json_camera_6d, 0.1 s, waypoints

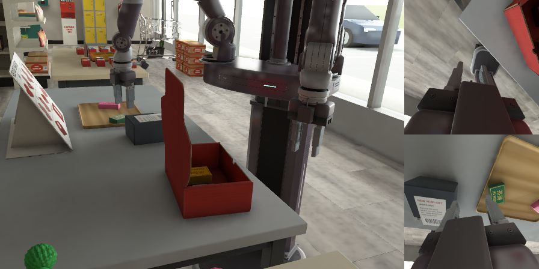R -288 -118 1342, -3 92 38, -73 -29 62, 63. L 256 34 899, -4 94 34, -82 -23 53, 40. Base. Camera 472, 4 -94 -34
{"right": {"position": [-0.288, -0.118, 1.342], "rotation": [-0.685, 0.256, -0.682, -0.728, -0.285, 0.623], "gripper": 0.063}, "left": {"position": [0.256, 0.034, 0.899], "rotation": [-0.572, 0.262, -0.778, -0.819, -0.225, 0.527], "gripper": 0.040}, "base": [0.000, 0.000, 0.000]}

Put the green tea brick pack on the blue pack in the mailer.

{"right": {"position": [-0.319, -0.134, 1.415], "rotation": [-0.634, 0.242, -0.735, -0.772, -0.256, 0.582], "gripper": 0.063}, "left": {"position": [0.256, 0.034, 0.899], "rotation": [-0.572, 0.261, -0.778, -0.820, -0.225, 0.527], "gripper": 0.040}, "base": [0.000, 0.000, 0.000]}
